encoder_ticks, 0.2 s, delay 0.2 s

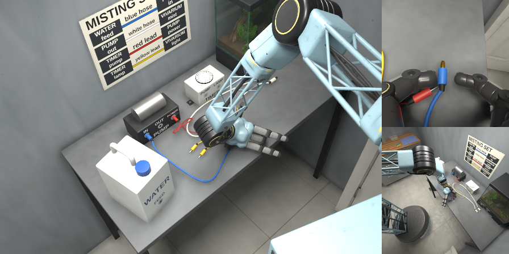R joints 9 89 28 87 71 -74 64, 727 -51 10, 24 -72 -66, -91 -41 12, 25, tips 0 -25 158, 30 125 157, 0 24 160, -30 123 159. Torso joints 782. Camera -18 392 1106, 61 -17 -78, -36 -93 -8
2148,3058,2370,3042,2853,1209,2782,25,0,-25,158,30,125,157,0,24,160,-30,123,159,782

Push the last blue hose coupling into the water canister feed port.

2147,3061,2370,3040,2854,1210,2778,16,0,-21,158,30,125,157,0,18,159,-30,125,156,782
